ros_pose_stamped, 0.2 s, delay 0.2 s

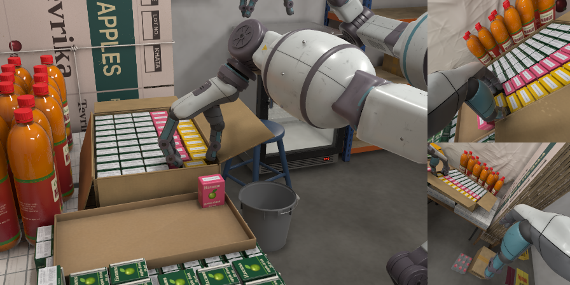R 451 -559 427, 0 0 -100, 100 0 0, 119, tips 21 -14 152, 30 130 154, 6 130 155. L 812 -43 220, 2 0 -100, -100 1 -2, 51, tips 21 -23 153, 34 -93 154, 9 -94 154. Base. Camera 992 775 622, -24 -88 -41, -96 26 0
right_pose: {position: {x: 0.4515, y: -0.5593, z: 0.4271}, orientation: {x: -0.707, y: -0.707, z: 0.000, w: 0.000}}
right_gripper: {position: 0.1190}
right_thumb: {thumb_x: 0.0213, thumb_y: -0.0136, thumb_z: 0.1519}
right_index: {index_x: 0.0299, index_y: 0.1296, index_z: 0.1536}
right_middle: {middle_x: 0.0058, middle_y: 0.1303, middle_z: 0.1545}
left_pose: {position: {x: 0.8115, y: -0.0433, z: 0.2200}, orientation: {x: -0.704, y: 0.710, z: -0.006, w: 0.007}}
left_gripper: {position: 0.0506}
left_thumb: {thumb_x: 0.0207, thumb_y: -0.0228, thumb_z: 0.1533}
left_index: {index_x: 0.0339, index_y: -0.0935, index_z: 0.1543}
left_middle: {middle_x: 0.0093, middle_y: -0.0942, middle_z: 0.1544}
base: {forward: 0.0000, left: 0.0000, turn_left: 0.000}

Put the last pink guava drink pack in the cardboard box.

right_thumb: {thumb_x: 0.0212, thumb_y: -0.0135, thumb_z: 0.1519}
left_pose: {position: {x: 0.8115, y: -0.0401, z: 0.2373}, orientation: {x: -0.706, y: 0.709, z: -0.006, w: 0.007}}
left_gripper: {position: 0.0516}
left_thumb: {thumb_x: 0.0208, thumb_y: -0.0225, thumb_z: 0.1533}
left_index: {index_x: 0.0339, index_y: -0.0941, index_z: 0.1543}
left_middle: {middle_x: 0.0092, middle_y: -0.0943, middle_z: 0.1543}
base: {forward: -0.0001, left: 0.0000, turn_left: 0.000}
